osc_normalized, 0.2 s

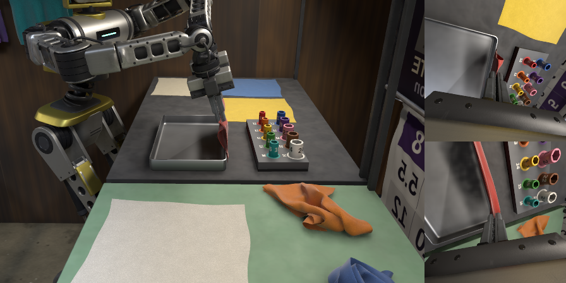R 588 -169 127, 25 12 -96, 87 42 27, 2. L 510 -7 127, 25 12 -96, 87 42 27, 2. Base. Camera 975 -1066 507, -38 83 -42, 91 42 1

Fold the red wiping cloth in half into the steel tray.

[-0.073, -0.033, -0.032, 0.000, -0.013, 0.000, 0.94, -0.069, -0.033, -0.031, 0.010, -0.012, 0.000, 0.95, 0.000, 0.000, 0.000]
